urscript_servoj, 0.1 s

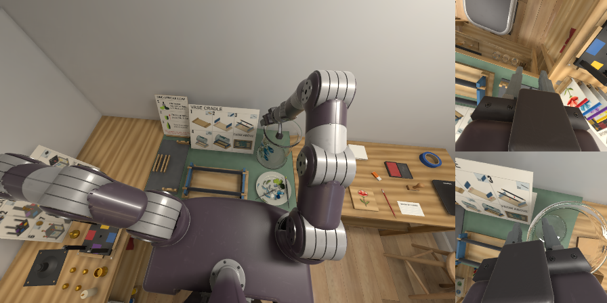R joints -1 52 0 101 -88 -10 70, 592 -137 319, 46 18 -87, 37 -93 0, 44. L joints 83 54 26 120 -3 -20 110, 94 419 162, 1 0 -100, -17 98 -1, 36. Torso joints 944. Base. Head 6 60. Camera 9 9 1003, 49 5 -87, 10 -100 0
servoj([-0.0213, 0.9060, -0.0057, 1.7560, -1.5389, -0.1768, 1.2228]) # right
rq_move(136) # right
servoj([1.4460, 0.9512, 0.4492, 2.0914, -0.0455, -0.3485, 1.9142]) # left
rq_move(158) # left
set_torso([0.944])
set_base([0.000, 0.000, 0.0000])
set_head([0.0991, 1.0500])

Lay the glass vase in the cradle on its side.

servoj([-0.0287, 0.7424, 0.2242, 1.7575, -1.1766, -0.1884, 0.8605]) # right
set_head([0.0987, 1.0483])
